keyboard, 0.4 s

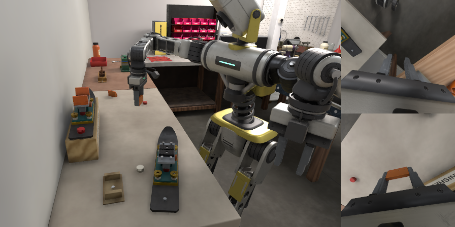R -130 394 971, 0 100 0, -19 0 -98, 51. L 265 298 402, 1 100 1, 75 0 -66, 34. Base. Camera 514, 1 42 91, 100 -3 0

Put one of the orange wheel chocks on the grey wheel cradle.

R> d44 s90 q32 x10
